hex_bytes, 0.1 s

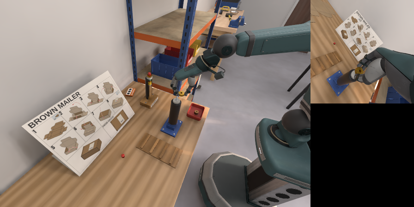R 124 387 472, 0 100 -1, -98 0 19, 20, tips 15 27 124, 24 62 126, 7 62 125. Base. Camera 1440, 2 70 72, 100 -3 0

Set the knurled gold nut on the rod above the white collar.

7DB81D7F8800800800F1B800800800800800800800800800800800800
